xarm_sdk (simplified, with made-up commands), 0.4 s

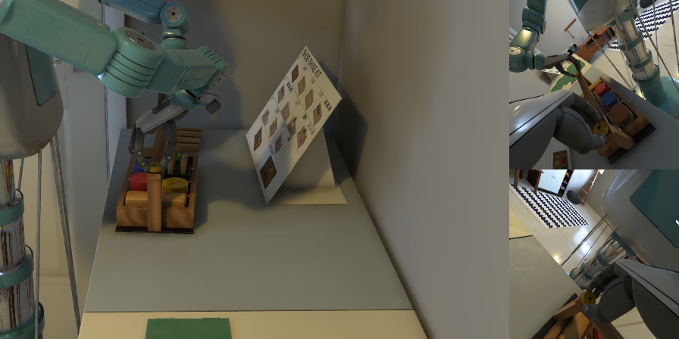R 329 14 159, 0 0 -100, -99 -14 0, 19, tips 13 30 124, 24 64 125, 7 64 125. L 346 326 161, 0 1 -100, 3 100 1, 19, tips 15 -31 124, 23 -66 125, 6 -63 125. Base. Camera 389 -1411 800, 9 91 -41, 100 -8 5
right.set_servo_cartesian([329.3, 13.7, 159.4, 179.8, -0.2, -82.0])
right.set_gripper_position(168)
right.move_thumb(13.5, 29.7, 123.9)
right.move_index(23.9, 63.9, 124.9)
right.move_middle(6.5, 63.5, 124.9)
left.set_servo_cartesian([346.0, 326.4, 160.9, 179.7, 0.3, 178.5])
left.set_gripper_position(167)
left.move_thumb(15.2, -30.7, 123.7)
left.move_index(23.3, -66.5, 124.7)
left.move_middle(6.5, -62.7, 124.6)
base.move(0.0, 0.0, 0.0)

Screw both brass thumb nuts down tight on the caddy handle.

right.set_servo_cartesian([328.4, 13.0, 159.4, 179.7, -0.2, -82.6])
right.set_gripper_position(35)
right.move_thumb(17.7, 48.4, 117.9)
right.move_index(21.8, 54.1, 122.0)
right.move_middle(5.5, 54.7, 120.9)
left.set_servo_cartesian([344.2, 326.8, 161.9, 179.5, 0.1, 177.8])
left.set_gripper_position(30)
left.move_thumb(16.7, -47.9, 117.7)
left.move_index(22.3, -57.5, 122.9)
left.move_middle(6.2, -54.0, 120.8)
base.move(0.1, 0.1, 0.0)
